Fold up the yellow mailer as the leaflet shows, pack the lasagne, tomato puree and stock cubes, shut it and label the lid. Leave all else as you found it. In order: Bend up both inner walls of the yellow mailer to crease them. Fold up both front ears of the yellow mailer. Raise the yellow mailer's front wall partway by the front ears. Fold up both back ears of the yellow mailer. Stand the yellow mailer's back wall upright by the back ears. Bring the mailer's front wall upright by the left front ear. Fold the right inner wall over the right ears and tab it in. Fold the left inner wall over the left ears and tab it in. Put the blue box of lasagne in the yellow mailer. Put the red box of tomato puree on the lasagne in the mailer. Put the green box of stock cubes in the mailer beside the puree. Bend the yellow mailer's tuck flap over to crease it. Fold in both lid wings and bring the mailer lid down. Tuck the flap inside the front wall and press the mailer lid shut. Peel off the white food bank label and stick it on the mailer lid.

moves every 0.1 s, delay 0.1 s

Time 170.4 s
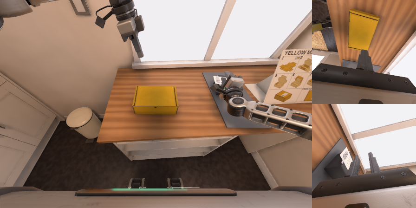C552 R590585364521505598501400505026e621554259 L484554354524597500501500600000e423507301 E500552

L500500500
hold
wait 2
L500500500
R497499501500499500500
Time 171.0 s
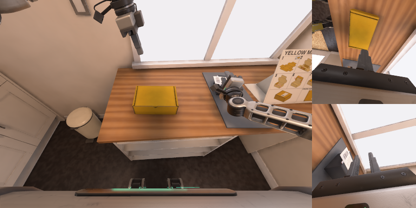C552 R590585364521505598501400505026e621554259 L485553354524597500501500600000e424506300 E500552

R493496503500497500500
R487493505501494501500
R481490506501491501500
R475486507501488500500e501493504
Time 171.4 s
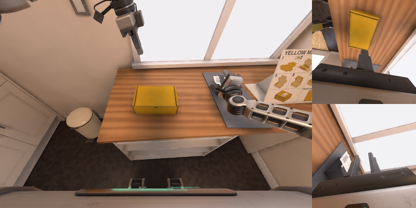C552 R586583365514505599501400505026e621554259 L485553354524597500501500600000e424506300 E500552

R470483508501485499500e501491505
R465481506501482499500e501492504
R460480504501480499500e501492504
R456478501501479498500e501491505
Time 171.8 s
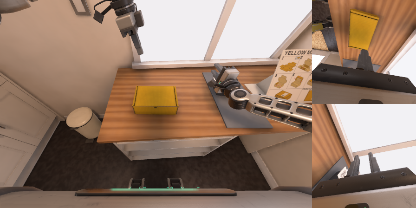C552 R572576368490503599499400503026e621551261 L485553354524597500501500600000e424506300 E500552

R453477496501477496500e501490505
R452477491501475494500e501490504
R452479486500473493500e501488504
R452481480499472491500
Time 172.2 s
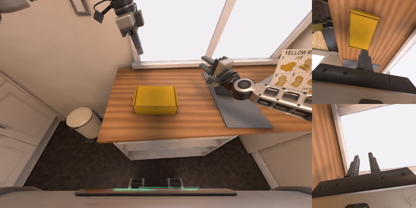C552 R552566366456504590492400500026e622547264 L485552354524597500501500600000e424506300 E500552

R454484474498473489500
R459488468498473487500
R465492464498473485500
R472497461497473483500e501489502
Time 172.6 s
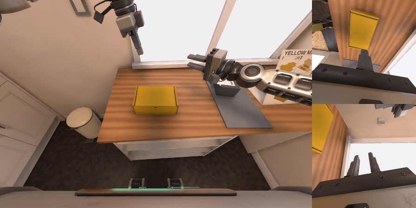C552 R533560354426517565475403496026e622540266 L485553354524597500501500600000e424506300 E500552

R480501459497475481500
R490505459497477479500
R498508460496478477500
R507510462496480476500
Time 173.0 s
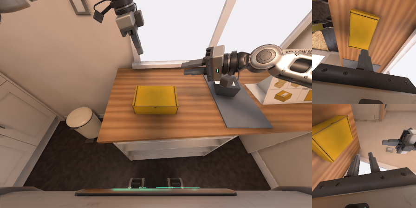C552 R526560338416539538454412488026e623535266 L484552354524597500501500600000e424506300 E500552

R515510465496483475500
R521509468496485474500
R527508471497487474500e500485499
R531506475497489475500e500484498
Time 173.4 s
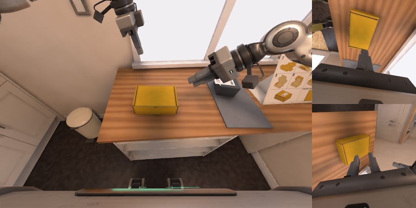C552 R533564321433573513426437475026e623529266 L485552354524597500501500600000e424506300 E500552

R534504479497492476500
R535501482497494476500
R535498484497495478500
R533496487498496480500
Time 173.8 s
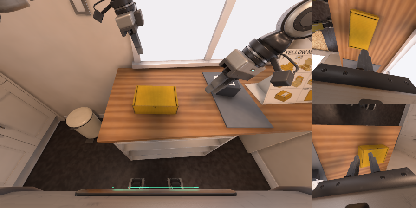C552 R548565313463593504412466468026e623524264 L485552354524597500501500600000e424506300 E500552

R531495489498498482500
R527494490498499484500e500491498
R523493492499499486500
R520494494499499488500
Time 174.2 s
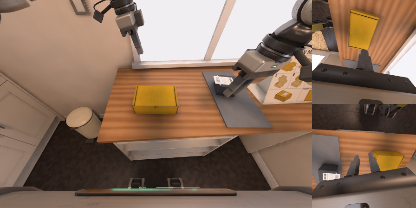C552 R561563308488599501407489465026e624521263 L485552354524597500501500600000e424506300 E500552

R515495495499500491500
R510496497500500494500
R505498499500500497500
R502499499
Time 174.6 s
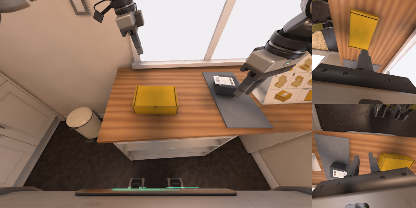C552 R567561306500600500406500465026e624519263 L485552354524597500501500600000e424506300 E500552

hold
R500500500
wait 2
B500500496
B500500489
B500500482
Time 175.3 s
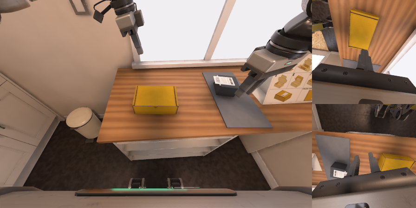C552 R568560306500600500406500465026e624519263 L485552354524597500501500600000e424506300 E500552

B500500475
L501500500 B500500468
B500500462
B500500456
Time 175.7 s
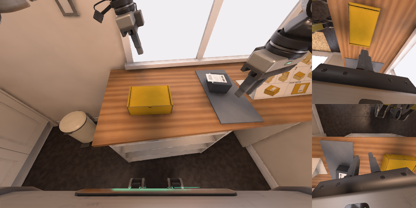C552 R568560306500600500406500465026e624519261 L485552354524597500501500600000e425506301 E500552

R501500499 L501500500 B500500450
B500500444
B500500439
B500500434
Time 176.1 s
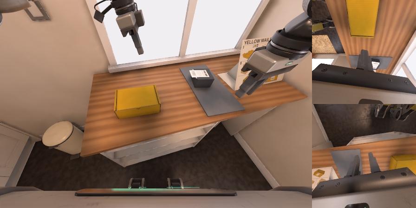C552 R568561306500600500406500465026e624519262 L485552354524597500501500600000e424506300 E500552

B500500430
L501500500 B500500427
B500500424
R500500500500501500500 B500500421
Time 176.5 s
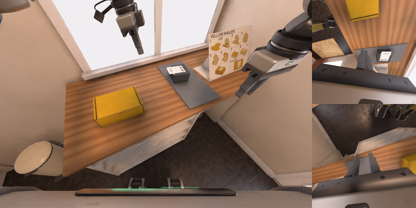C552 R568560306500600500406500465026e624519262 L485552354524597500501500600000e424506300 E500552

B500500418
B500500417
B500500417
B500500417
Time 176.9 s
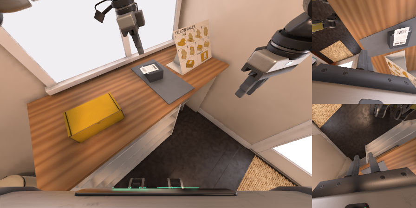C552 R568561306500600500406500466026e624519262 L485552354524597500501500600000e424506301 E500552

B500500417
B500500418
B500500419
B500500422
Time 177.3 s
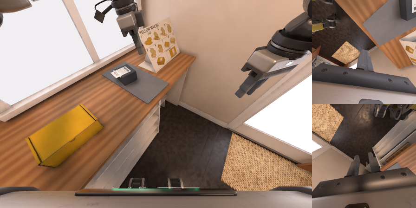C552 R568561306500600500406500466026e625519258 L485552354524597500501500600000e427506303 E500552

B500500425
B500500428
B500500432
B500500436
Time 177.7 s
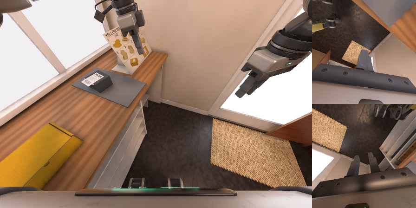C552 R568561306500600500406500466026e624519262 L485552354524597500501500600000e424506301 E500552

L499500500 B500500441
B500500447
B500500453
B500500458
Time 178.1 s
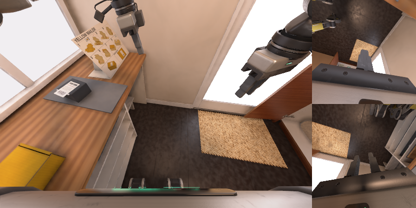C552 R568561306500600500406500466026e625519260 L485552354524597500501500600000e426506302 E500552

B500500464
L499500500 B500500471
R499500501 B500500478
B500500485
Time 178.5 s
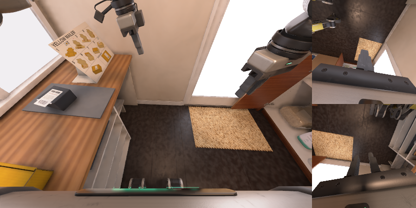C552 R568561306500600500406500466026e624519262 L485552354524597500501500600000e424506300 E500552

R499500500500499500500 L499500500 B500500493
hold
hold
hold
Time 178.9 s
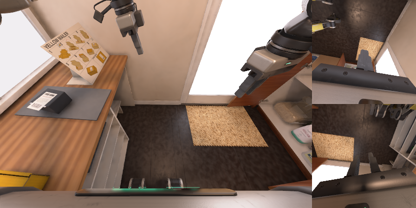C552 R567561306500600500406500465026e624519263 L485552354524597500501500600000e424506300 E500552

hold
hold
B500500504
B500500511
B500500518
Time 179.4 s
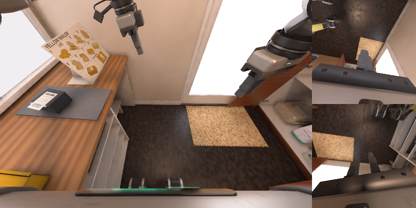C552 R567561306500600500406500465026e624519263 L485552354524597500501500600000e424506300 E500552

B500500525
L499500500 B500500533
R499500500 B500500540
B500500546
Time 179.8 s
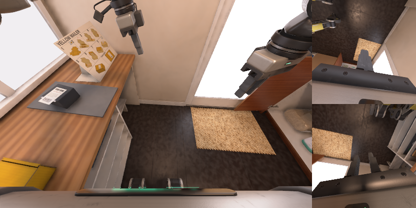C552 R567561306500600500406500465026e624519263 L484552354524597500501500600000e424506300 E500552

R499500501 L499500500 B500500552
B500500558
B500500564
B500500568
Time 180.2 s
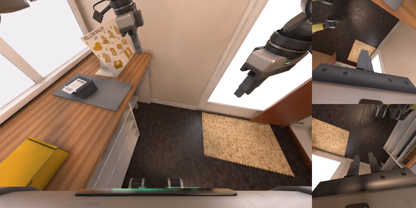C552 R567561306500600500406500465026e623519263 L484552354524597500501500600000e423506300 E500552

B500500572
B500500576
B500500579
L499500500 B500500580
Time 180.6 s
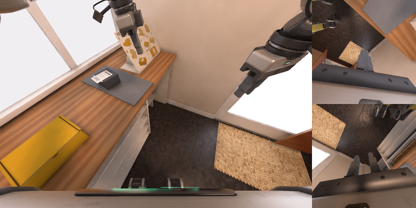C552 R567561306500600500406500465026e623519263 L484552354524597500501500600000e423506300 E500552

B500500582
B500500583
B500500583
B500500582
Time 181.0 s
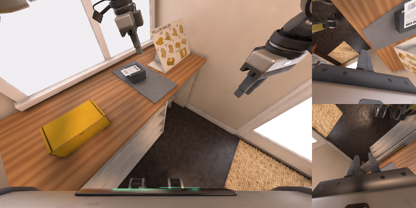C552 R567561306500600500406500465026e623519263 L484552354524597500501500600000e423506300 E500552

B500500581
B500500579
B500500576
B500500573
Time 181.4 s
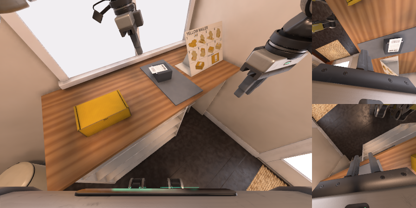C552 R567561306500600500406500465026e622519267 L484552354524597500501500600000e421506298 E500552

B500500569
B500500565
B500500560
L501500500 B500500554
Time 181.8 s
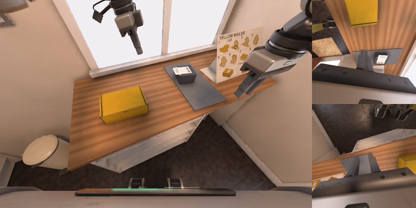C552 R567561306500600500406500465026e624519263 L484552354524597500501500600000e423506300 E500552

B500500548
B500500541
B500500535
B500500528
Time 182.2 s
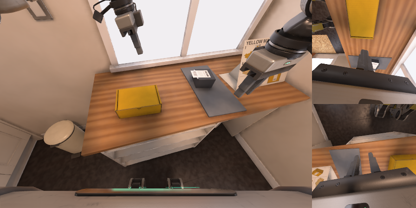C552 R567561306500600500406500465026e623519265 L484552354524597500501500600000e422506299 E500552

R501500499 L501500500 B500500520
B500500513
hold
L501500500
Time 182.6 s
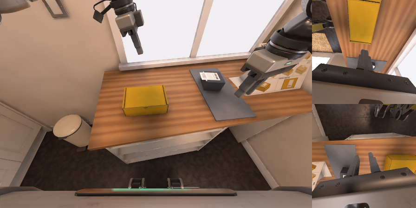C552 R567561306500600500406500465026e624519263 L484552354524597500501500600000e424506300 E500552

hold
hold
hold
R500506509505495496500 L490521498500498500500
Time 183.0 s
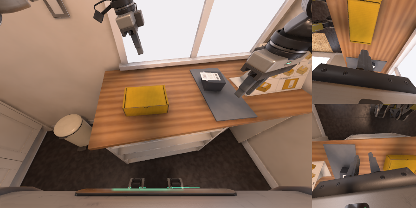C552 R567561306500600500406500465026e624519263 L485552354524597500501500600000e424506300 E500552

R501513518509490492500 L481542497500496500500
R500515522511488491500 L476551497500495500500e474521496
R500515522511488491500 L477550496500495500500e477518495
R501514521511488491500 L478549495500496500500e479518494
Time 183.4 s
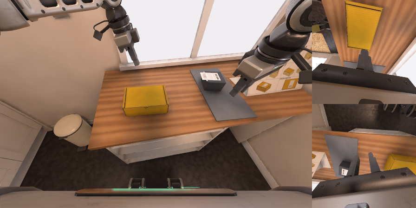C552 R568565312508599511412513455026e623520265 L478567353524597501496500600000e416512299 E500552

R500514521511488491500 L479546496500496500500
R500514522511488491500 L487529498
R500514521511488492500 L496509499500499500500
R500514521512488492500
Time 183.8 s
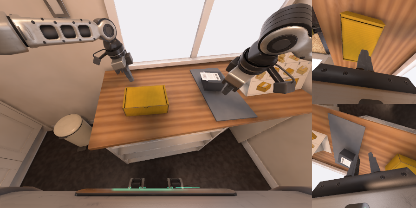C552 R568571322518594530424532443026e621521269 L470585352524597502490500600000e409519297 E500552

R500514521512488491500
R499513522511488491500
R499512522511488491500
R500512523512490490500
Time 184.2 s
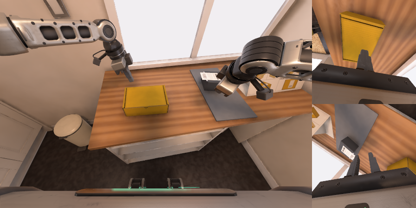C552 R567577331522584549441551438026e619524272 L470585352524597503490500599000e409519297 E500552

R499512524512491490500e493505511
R499511526513492489500
R500509528513494489500
R500507528514498488500
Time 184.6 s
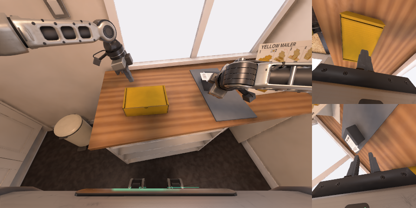C552 R567583342526570566459570442026e617528276 L470585352524597503490500599000e409520298 E500552

R500505529514501488500
R500503529514503488500
R501501529514505489500e474509525
R500501528513507489500
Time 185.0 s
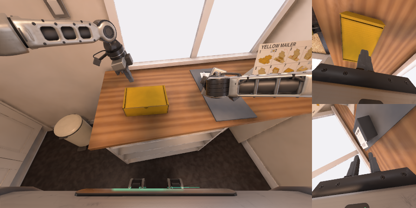C552 R567586354537549579473587458026e609533285 L470585352524597503490500599000e409520298 E500552

R500499528513507489500
R501500527513507490500
R501500526513508490500
R500500526513508489500
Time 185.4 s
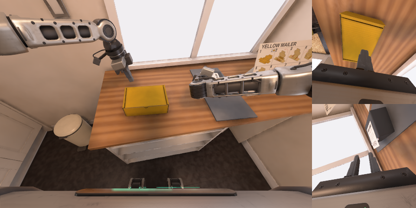C552 R567585365550529582484596476026e597537295 L470585352524597503490500599000e409519297 E500552

R500500524512507490500
R500500515508504494500
hold
hold
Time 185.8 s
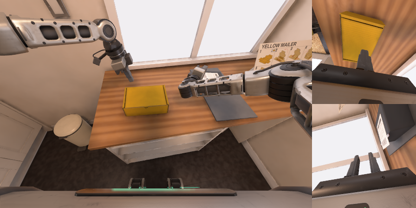C552 R567585376562505579497600496026e585544300 L470585352524597503490500599000e409519297 E500552

hold
R501519501e493508501
R502538502e487520500
R503545503e483528499
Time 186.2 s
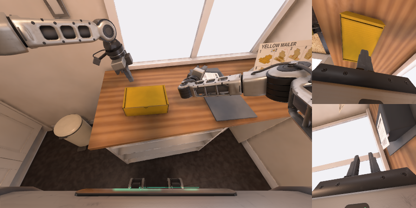C552 R567586377562504579497600497026e583545301 L470585352524597503490500599000e409519298 E500552

R505541505e485525497
R508529510
R512517516500500500497
R515507519
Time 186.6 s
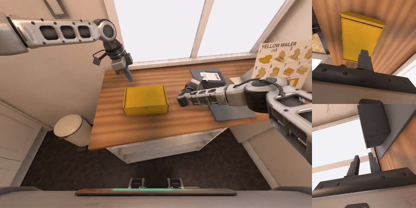C552 R570605379562504579498600497026e577556300 L470585352524597503490500599000e409519297 E500552

R514503518
R509501511
hold
hold
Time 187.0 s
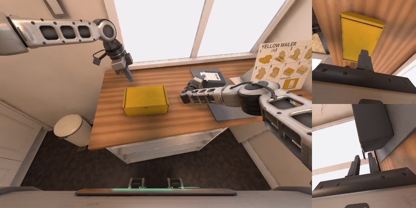C552 R575607386562504578498600497023e574558300 L470585352524597503490500599000e409519297 E500552

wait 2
R500499500500500500477
hold
R500500500
hold
